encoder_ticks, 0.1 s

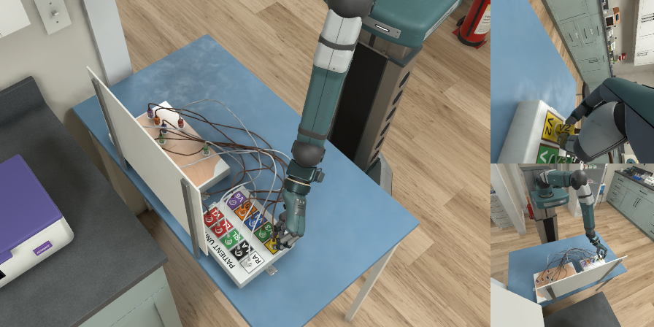R joints -19 70 88 -31 -44, 690 206 57, 49 -27 -83, 60 80 9, 4, tips 15 36 123, 16 64 125, 6 45 62. Torso joints 839. Base. Camera 1148 493 1199, -42 -36 -83, -66 76 1
1829,2844,3053,1696,1545,4,15,36,123,16,64,125,6,45,62,839,0,0,2048

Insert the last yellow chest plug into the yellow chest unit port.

1825,2812,3087,1694,1546,3,15,35,123,16,63,125,6,45,62,839,0,0,2048
